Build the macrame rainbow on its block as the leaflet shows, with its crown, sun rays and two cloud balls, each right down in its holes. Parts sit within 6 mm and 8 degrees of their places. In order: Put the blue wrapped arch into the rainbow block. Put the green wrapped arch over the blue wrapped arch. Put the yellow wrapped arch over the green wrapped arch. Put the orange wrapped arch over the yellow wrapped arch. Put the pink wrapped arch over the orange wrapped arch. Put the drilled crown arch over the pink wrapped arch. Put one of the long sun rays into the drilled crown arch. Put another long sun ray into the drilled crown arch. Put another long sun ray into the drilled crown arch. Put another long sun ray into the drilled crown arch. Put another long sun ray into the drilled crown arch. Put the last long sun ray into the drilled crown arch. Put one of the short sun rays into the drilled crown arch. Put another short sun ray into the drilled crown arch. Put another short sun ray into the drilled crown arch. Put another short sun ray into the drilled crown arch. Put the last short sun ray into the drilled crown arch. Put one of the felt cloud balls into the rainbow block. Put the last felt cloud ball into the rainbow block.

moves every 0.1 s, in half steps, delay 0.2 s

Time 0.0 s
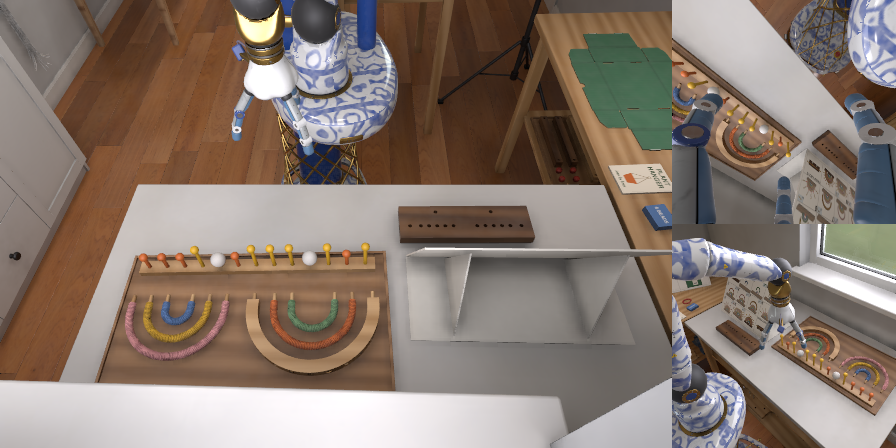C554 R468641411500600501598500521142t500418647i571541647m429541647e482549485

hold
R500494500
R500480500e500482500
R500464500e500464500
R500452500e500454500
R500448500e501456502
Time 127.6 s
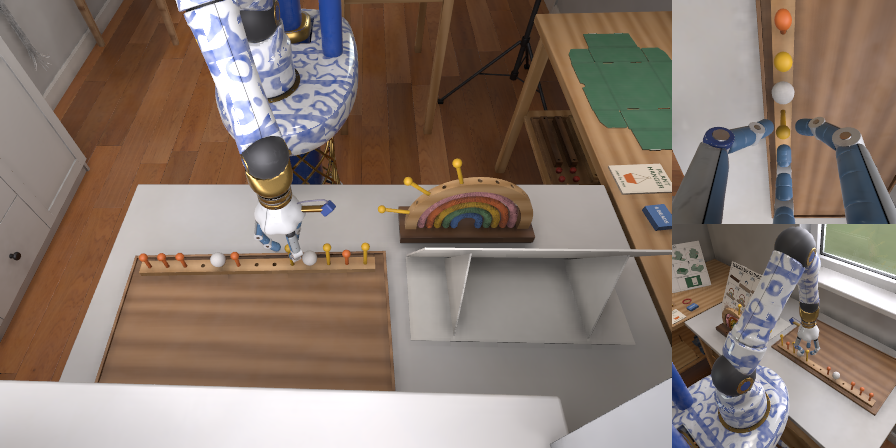C554 R468687374501600500450500414028t500478646i520512647m481511647e449556414

R500510500t500505500i496497500m504497500
Rt500505500i496497500m504497500
Rt500505500i496498500m504497500
Rt500505500i495498500m505498500
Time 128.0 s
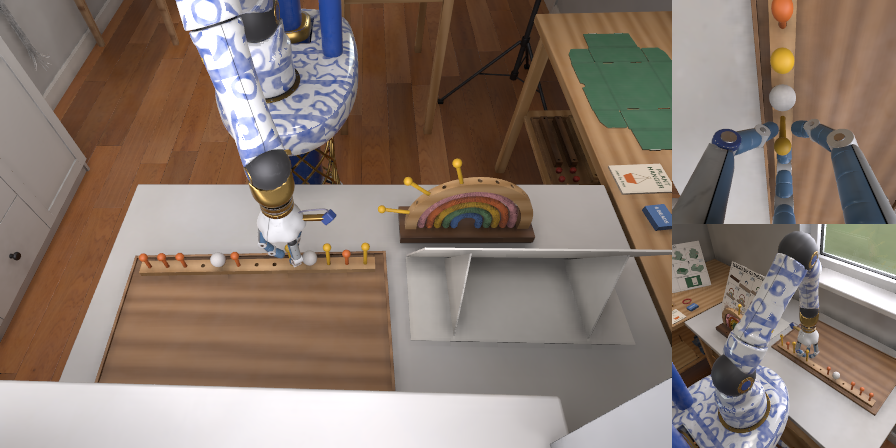C554 R468693374501600500449500414015t500486646i515508647m486508647e450559411

Rt500505500i495498500m505498500
Rt500505500i495497500m505497500
Rt500501499i498498498m502498498
R498498501t500504497i494496495m506496495
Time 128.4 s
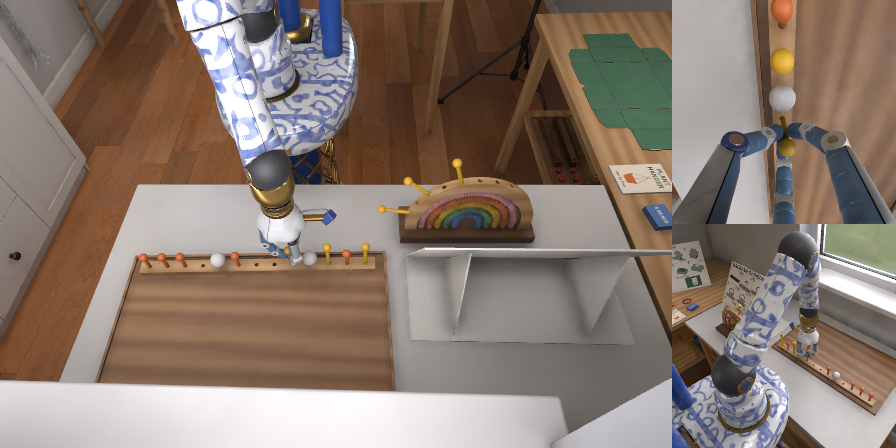C554 R468693374501600500449500414006t500491647i511506647m490506647e450559411

R498488501t500507495i490494493m510494493
R500472500
R500448500500498503500i491495495m509495495
R500426503502496506500e493460546
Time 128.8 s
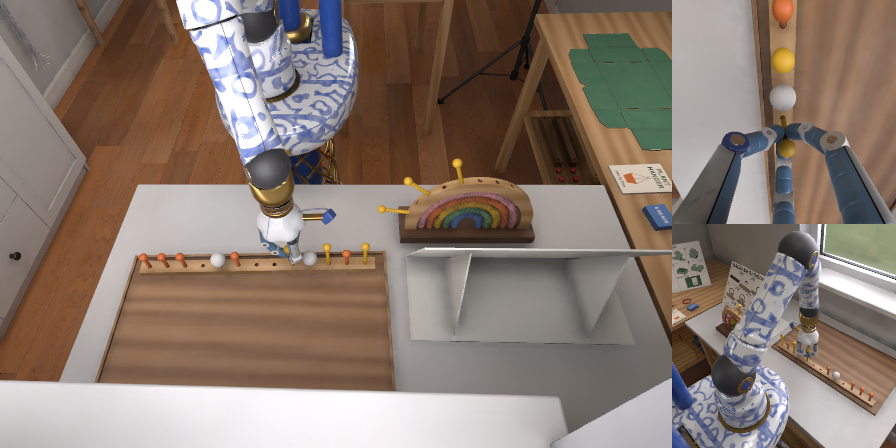C554 R468692374501600500449500414003t500492646i510505646m491504646e450559412

R502406506502492509500e495454558
R502396509502490511500
R502398509502492509500
R502412509502494506500
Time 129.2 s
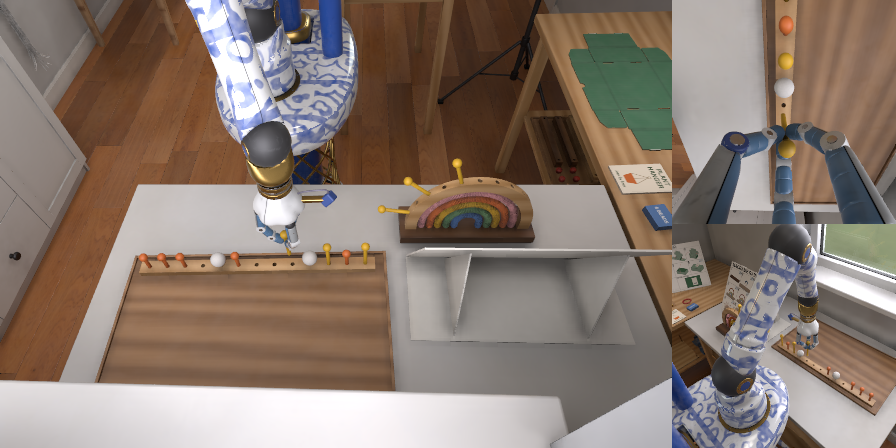C554 R468674375496600500453498412003t500492646i510505646m491504646e450548425

R501438507
R501462504
R501480502
R500494500
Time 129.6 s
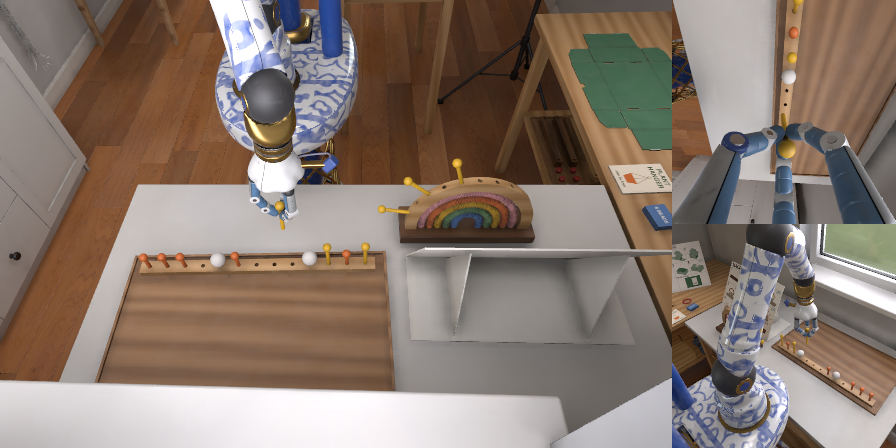C554 R468659376492600500457497410003t500492646i510505646m491504646e450543433

hold
hold
hold
B500503500
